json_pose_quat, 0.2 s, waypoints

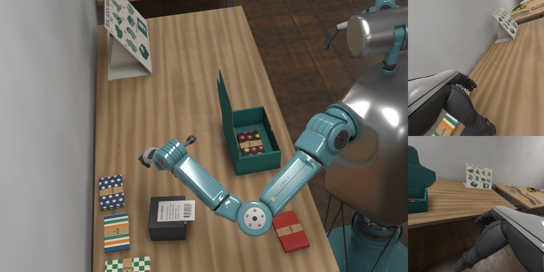R 460 -251 970, -11 41 -91, 97 26 0, 91, tips 15 -6 125, 21 100 126, 4 100 126. L 443 570 933, 10 -26 -96, -94 -34 -1, 90, tips 15 6 124, 21 -99 125, 4 -100 125. Base. Camera -518 1044 2119, 59 -39 -71, -61 -79 -7
{"right": {"position": [0.460, -0.251, 0.970], "rotation": [0.173, -0.594, -0.774, -0.131], "gripper": 0.091, "thumb": [0.015, -0.006, 0.125], "index": [0.021, 0.100, 0.126], "middle": [0.004, 0.100, 0.126]}, "left": {"position": [0.443, 0.570, 0.933], "rotation": [0.077, 0.811, -0.568, 0.116], "gripper": 0.090, "thumb": [0.015, 0.006, 0.124], "index": [0.021, -0.099, 0.125], "middle": [0.004, -0.100, 0.125]}, "base": [0.000, 0.000, 0.000]}

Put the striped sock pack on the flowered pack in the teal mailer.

{"right": {"thumb": [0.016, -0.006, 0.125], "index": [0.021, 0.101, 0.126]}, "left": {"position": [0.441, 0.618, 0.932], "rotation": [0.061, 0.855, -0.507, 0.094], "middle": [0.004, -0.099, 0.125]}, "base": [0.000, 0.000, -0.001]}
